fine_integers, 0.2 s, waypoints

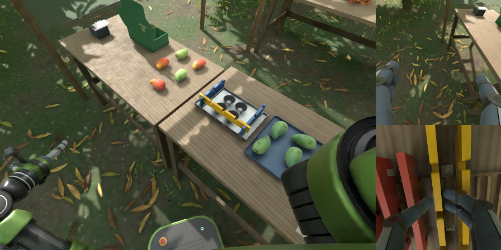R -2 -927 50, -7 -4 -100, -51 86 0, 17, tips 0 -17 146, 12 17 146, -12 18 146. L 470 384 245, 77 28 -57, 34 -94 0, 126, tips 0 75 145, 12 -74 147, -12 -74 147. Base. Head -16 57. Camera 98 -22 808, 53 -15 -84, -27 -96 0
-234,-92697,4992,8111,-29496,359,1749,0,-1731,14565,1152,1705,14634,-1152,1751,14622,47025,38383,24472,-26107,-4561,-13580,12610,0,7518,14543,1152,-7408,14653,-1152,-7408,14653,0,0,0,-2733,9916

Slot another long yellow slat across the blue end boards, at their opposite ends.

-259,-92697,4844,8109,-29497,364,957,0,-1239,14565,1152,1265,14643,-1151,1361,14622,47028,38384,24466,-26118,-4569,-13575,12610,0,7520,14542,1151,-7410,14652,-1151,-7410,14652,0,0,-1,-2727,9916
